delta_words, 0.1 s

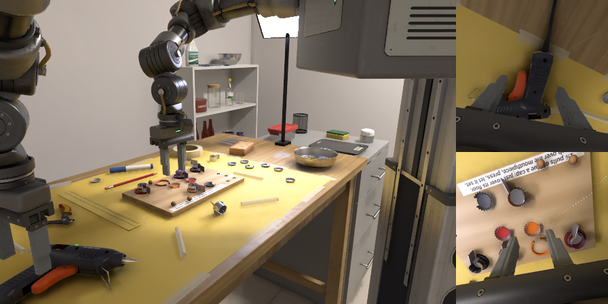R -146 290 843, 0 100 0, -66 1 -75, 43. L -310 292 437, 0 100 0, -90 0 44, 75. Base. Camera 357, 0 28 96, 100 0 0

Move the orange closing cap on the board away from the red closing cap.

R down 23 away 1 L right 0 B500500500
